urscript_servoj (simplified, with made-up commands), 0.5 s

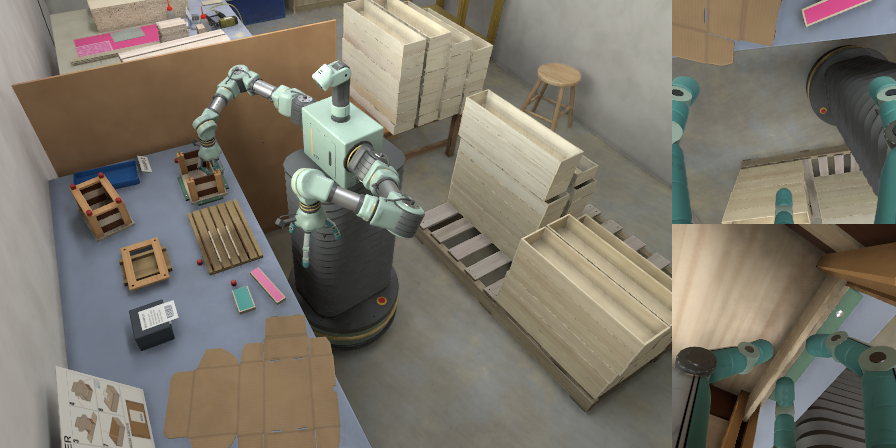R joints 98 81 -112 115 -123 90 19, 375 -448 46, 2 -1 -100, -98 19 -3, 35, tips 0 -19 144, 24 15 145, -25 15 145. L joints 128 65 -99 111 -117 137 -79, 382 353 319, 0 0 -100, 24 -97 0, 142, tips 0 82 147, 71 -41 147, -71 -41 147. Torso joints 308. Base. Camera 911 1228 1444, -40 -57 -72, -82 58 0
right: servoj([1.7101, 1.4097, -1.9629, 2.0036, -2.1469, 1.5671, 0.3305])
right: rq_move(191)
right: set_thumb([0.000, -0.019, 0.144])
right: set_index([0.024, 0.015, 0.145])
right: set_middle([-0.025, 0.015, 0.145])
left: servoj([2.2319, 1.1290, -1.7253, 1.9422, -2.0439, 2.3963, -1.3730])
left: rq_move(0)
left: set_thumb([0.000, 0.082, 0.147])
left: set_index([0.071, -0.041, 0.147])
left: set_middle([-0.071, -0.041, 0.147])
set_torso([0.308])
set_base([0.000, 0.000, 0.0000])

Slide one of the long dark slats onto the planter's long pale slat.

right: servoj([1.7337, 1.4152, -1.9522, 2.0110, -2.1465, 1.6061, 0.3125])
right: rq_move(169)
right: set_thumb([0.000, -0.032, 0.146])
right: set_index([0.027, 0.016, 0.146])
right: set_middle([-0.028, 0.016, 0.146])
set_base([0.000, 0.000, 0.0004])
